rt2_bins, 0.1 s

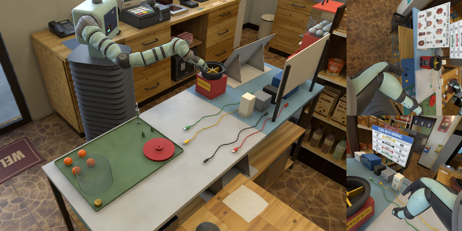R 683 -205 261, 17 43 -89, 93 -36 0, 24, tips 13 14 104, 13 64 106, 5 36 62. L 299 299 374, 36 -93 -8, -39 -23 89, 81, tips 13 10 103, 18 -89 104, 3 -90 105. Base. Camera 843 -1645 1063, -17 77 -62, 97 22 1

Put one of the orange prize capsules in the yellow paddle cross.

0 128 128 128 128 128 128 179 128 128 128 128 128 128 128 128 128 128 128 128 128 128 128 0 128 128 128 128 128 128 128 128 128 122 119 117
